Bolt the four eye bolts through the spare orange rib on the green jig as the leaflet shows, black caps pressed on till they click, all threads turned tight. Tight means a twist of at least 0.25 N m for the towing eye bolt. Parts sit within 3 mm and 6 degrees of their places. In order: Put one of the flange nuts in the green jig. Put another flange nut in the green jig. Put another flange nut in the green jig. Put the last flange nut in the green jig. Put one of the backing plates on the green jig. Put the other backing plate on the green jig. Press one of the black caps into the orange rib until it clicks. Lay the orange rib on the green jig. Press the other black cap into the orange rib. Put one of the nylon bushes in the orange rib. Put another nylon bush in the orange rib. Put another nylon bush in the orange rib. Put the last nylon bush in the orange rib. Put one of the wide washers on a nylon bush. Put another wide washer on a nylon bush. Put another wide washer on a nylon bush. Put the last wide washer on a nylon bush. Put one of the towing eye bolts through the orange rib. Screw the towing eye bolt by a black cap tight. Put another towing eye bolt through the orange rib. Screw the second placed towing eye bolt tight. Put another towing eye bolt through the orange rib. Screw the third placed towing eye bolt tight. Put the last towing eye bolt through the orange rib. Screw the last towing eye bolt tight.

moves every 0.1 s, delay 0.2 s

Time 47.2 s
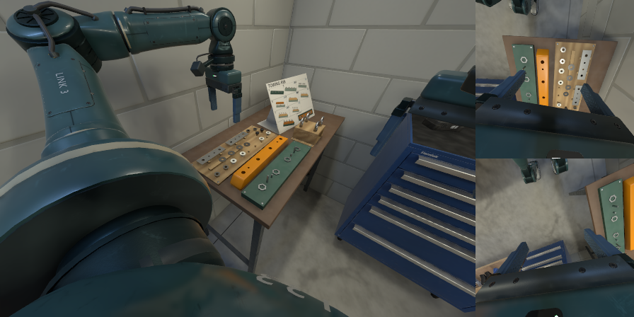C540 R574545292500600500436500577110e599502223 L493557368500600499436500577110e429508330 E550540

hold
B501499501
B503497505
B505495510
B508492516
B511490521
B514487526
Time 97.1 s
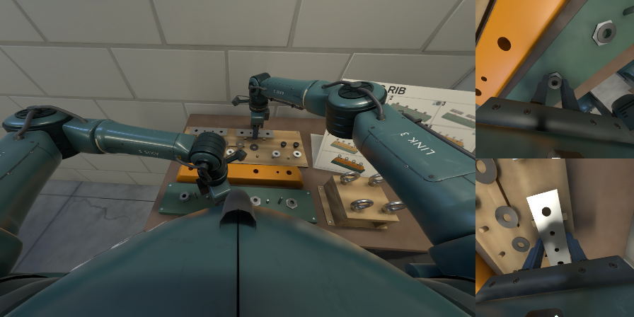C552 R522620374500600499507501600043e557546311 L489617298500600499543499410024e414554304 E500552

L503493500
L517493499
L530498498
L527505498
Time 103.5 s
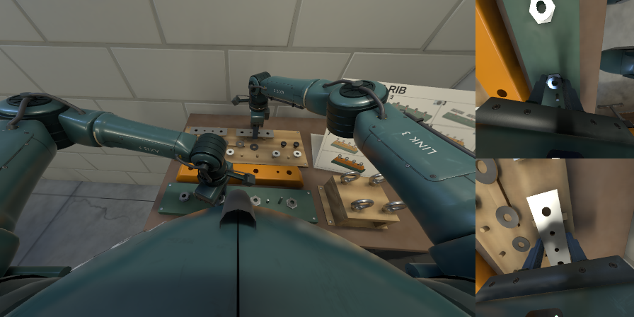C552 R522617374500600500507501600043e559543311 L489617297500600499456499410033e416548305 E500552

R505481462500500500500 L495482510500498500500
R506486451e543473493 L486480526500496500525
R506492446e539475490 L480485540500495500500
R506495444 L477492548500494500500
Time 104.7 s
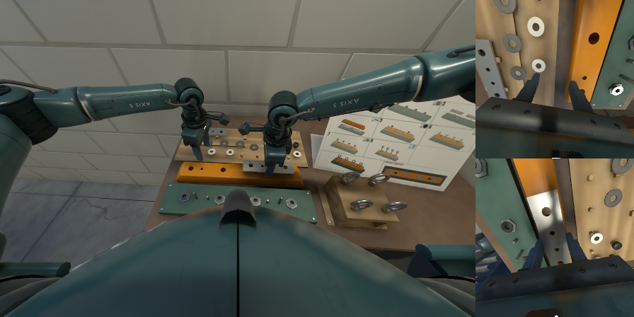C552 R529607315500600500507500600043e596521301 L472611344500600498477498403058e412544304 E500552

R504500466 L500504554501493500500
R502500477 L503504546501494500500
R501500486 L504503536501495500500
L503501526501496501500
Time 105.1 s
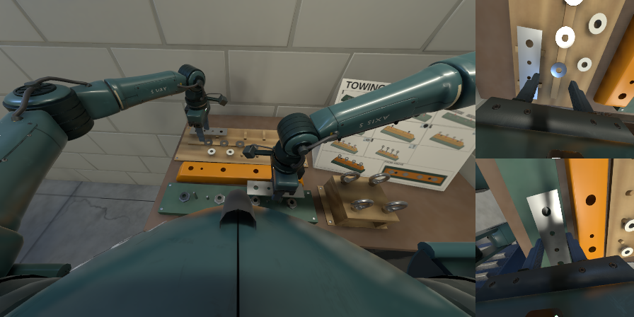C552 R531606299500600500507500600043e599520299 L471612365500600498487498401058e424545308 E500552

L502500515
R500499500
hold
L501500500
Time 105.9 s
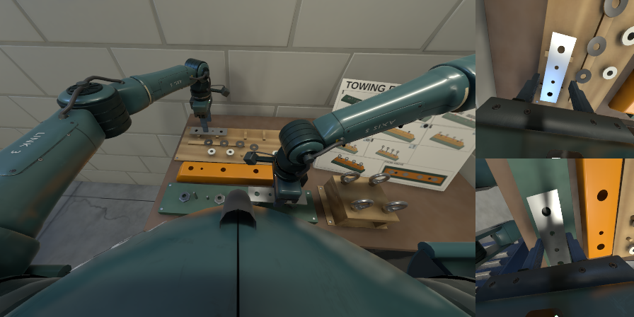C552 R531606296500600499507501600043e599520299 L472613376499600499492499400058e438546311 E500552

R500509500 L500516500
R500511500e496504503 L500519500
R500511500e496503503 L500516500
R500512500 L500512500
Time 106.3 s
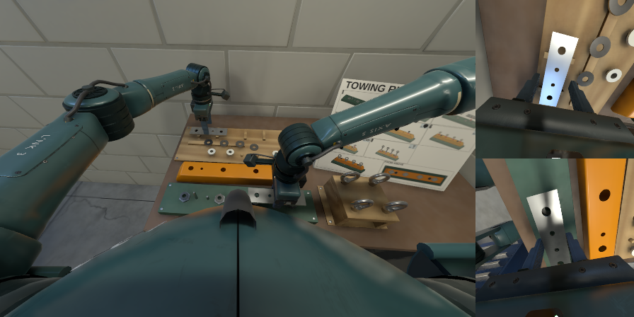C552 R531609296500600499507501600043e598522300 L472618376499600499492498400058e440549311 E500552

R500512500 L500508500500500500476
R500510500 L500504500
R500507500 L500501500
R500505500
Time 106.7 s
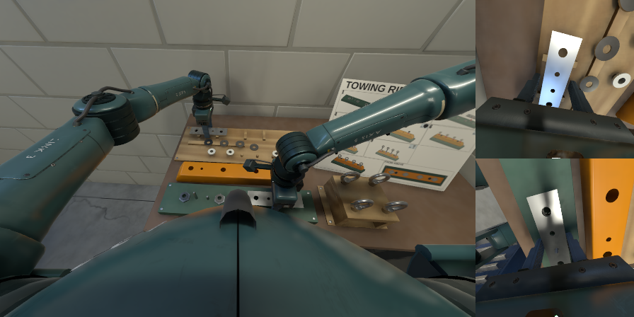C552 R531614296500600499507501600043e597524301 L472622376499600498492498400047e441551311 E500552

hold
R500501500
hold
hold
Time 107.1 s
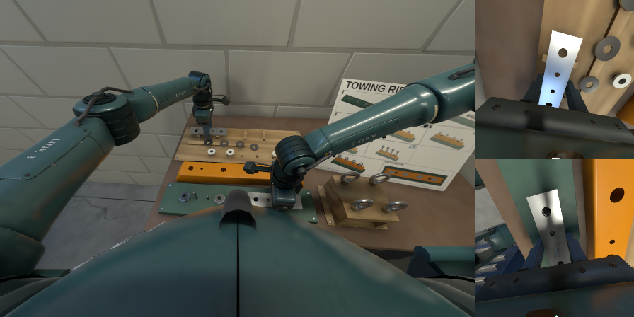C552 R531616296500600499507501600043e597525301 L472622376499600498492498400043e441551311 E500552

R500500500500500500510 L500491500
R500500500500500500508 L500483498
L501477488
R500498500 L501476475
R500489500 L501479463
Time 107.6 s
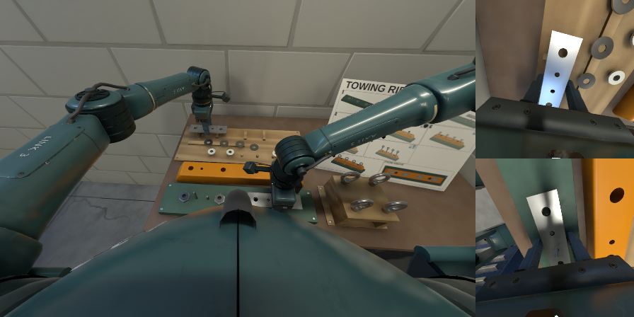C552 R531616296500600499507501600051e597526301 L473617376499600499492499400043e439549311 E500552

R501479502 L501484456
R508476515 L502489452
R516478530500500500481 L503492450
R522487542 L503494449
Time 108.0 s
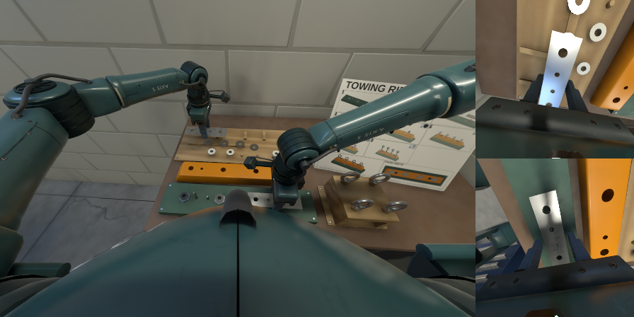C552 R532609298500600499507501600051e600522299 L473609358499600500492500400043e419543307 E500552

R525496547e515499489 L502495450e477494488
R526502549e510502493 L502497450e480494488
R526504550 L503499449
R525505549 L503500450
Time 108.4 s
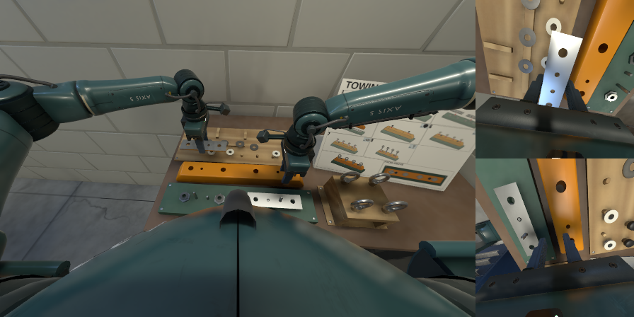C552 R542606317500600499507501600032e607521294 L474606336499600500492500400043e408541302 E500552

R526505551 L502500450
R526505550 L502501451
R525505547 L502502454
R522504543 L502503459
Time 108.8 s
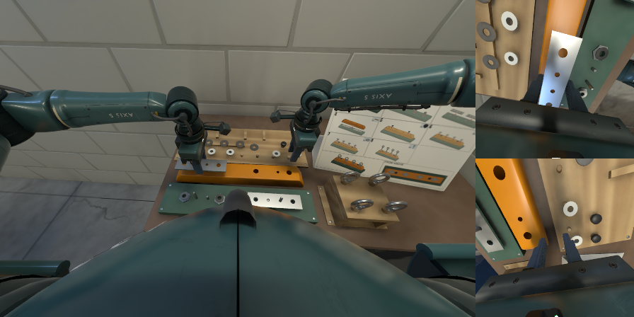C552 R551607336500600499507501600032e607524294 L475606318499600500492500400043e403541299 E500552

R518503537 L502503466
R514502528e491504507 L501503474
R509501519e493502505 L501502482
R504500509e497501502 L501500491
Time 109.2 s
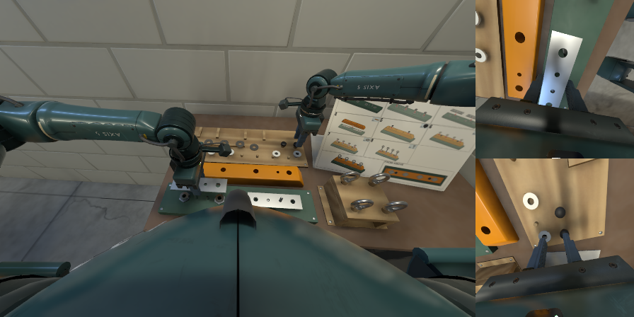C552 R561609354499600499507501600032e603529298 L475607301499600499492499400043e401543297 E500552

R501500503e499499500 L501500497
hold
hold
R500508500 L500504500
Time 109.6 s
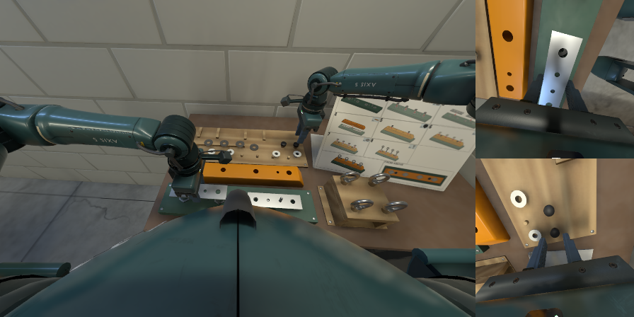C552 R562609356500600499507501600032e602529299 L475608299499600499492499400043e401543297 E500552

R500516500 L500508500
R500520499 L500511500
R500517499 L500512500e500504500
R500512500 L500512500e500504500
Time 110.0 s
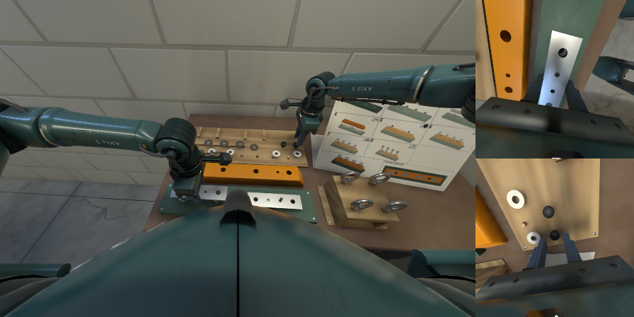C552 R562614356500600499507501600032e602531299 L476610299499600499492499400043e401545297 E500552

R500509500500500500480 L500512500e500505500
L500510500e501505500
L500507500e500503500
L500504500e500501500
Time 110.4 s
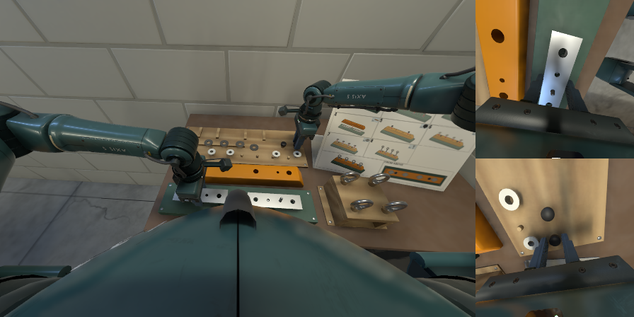C552 R562618356500600499507501600024e601533300 L475615299499600499492499400043e402546297 E500552

L500503500
hold
hold
hold
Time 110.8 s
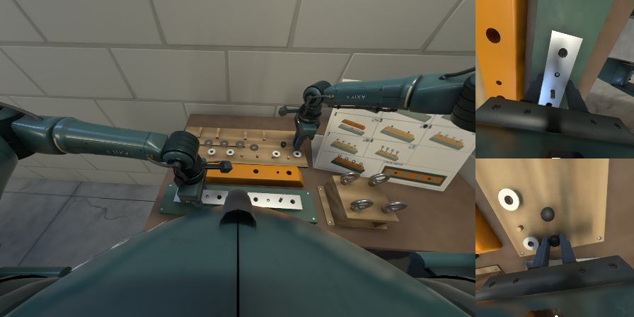C552 R562618356500600500507501600021e601533300 L476617299499600499492499400043e402547297 E500552

L500500500500500500510
L500500500500500500508
hold
hold
hold
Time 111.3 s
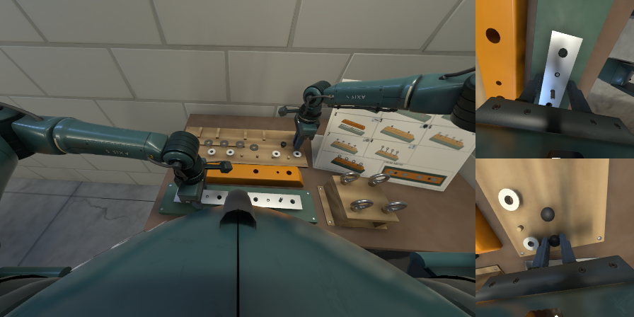C552 R562618356500600500507501600021e601533300 L476617299499600499492499400051e402547297 E500552

hold
L500495500
L500487500
L506480505
L518479514
L529481522500499500521
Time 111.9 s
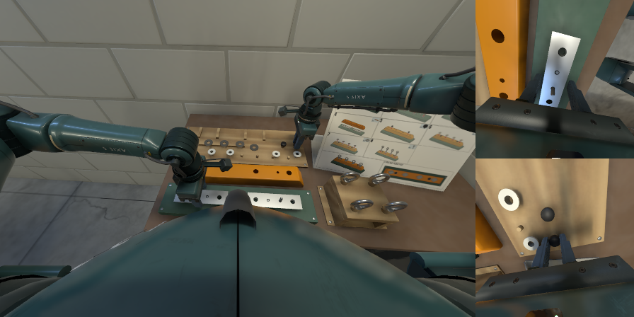C552 R562618356500600500507500600021e601533300 L476612299499600499492499400051e402545298 E500552

L535486527
L538489528
L537491528
L534491526
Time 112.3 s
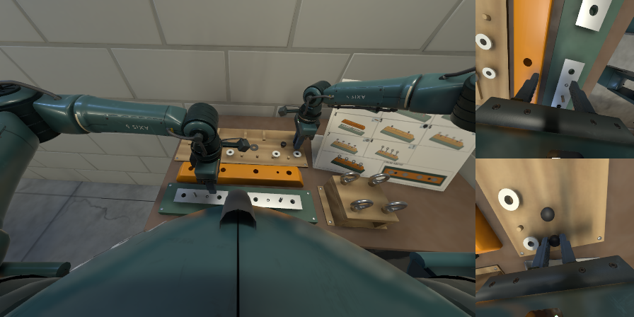C552 R562618356500600500507501600021e601533300 L488606308499600499493499400065e412543304 E500552

L529493522
L522494517
L515496511
L508497507
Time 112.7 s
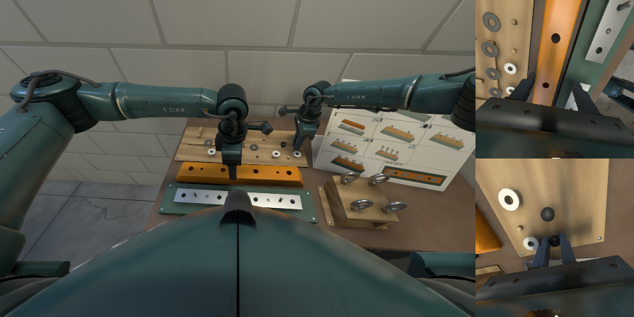C552 R562618356500600500507501600021e601533300 L503603319499600499493499400072e428542310 E500552

L504499503
hold
L500500500
hold
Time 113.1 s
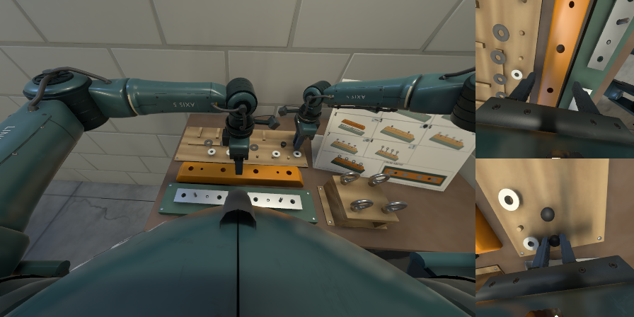C552 R562618356500600500507501600021e601533300 L505602321499600499493499400072e431541310 E500552

L499505500
L500515500
L500525500
L500530500
L500529500
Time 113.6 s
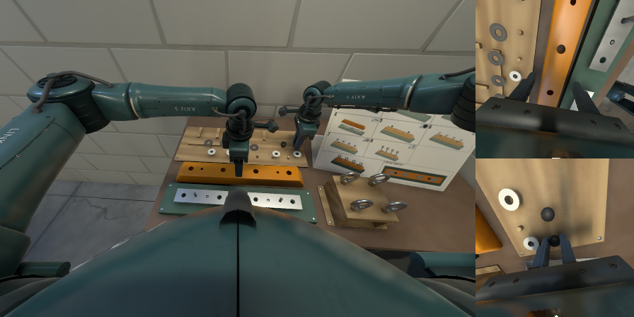C552 R562618356500600500507501600021e601533300 L505608321499600499493499400072e431544310 E500552

L500524500
L500518500
L500512500
L500507500
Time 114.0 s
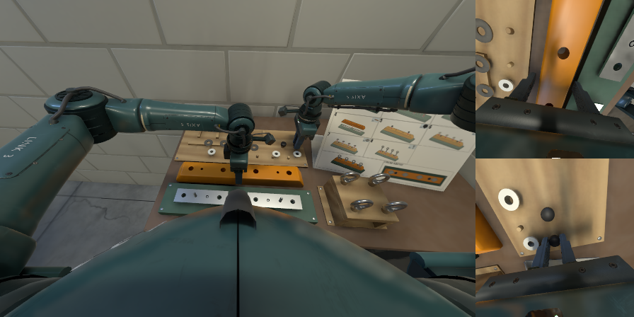C552 R562618356500600500507501600021e601533300 L505618321499600499493499400072e432550310 E500552

hold
hold
L500499500500500500476
hold
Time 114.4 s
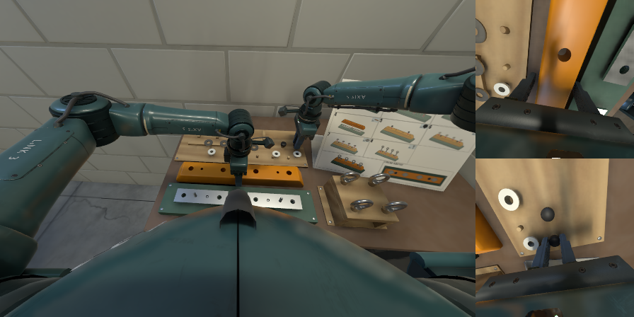C552 R562618356500600500507501600021e601533300 L505620321499600499493499400072e432551310 E500552

L500500500
hold
hold
hold
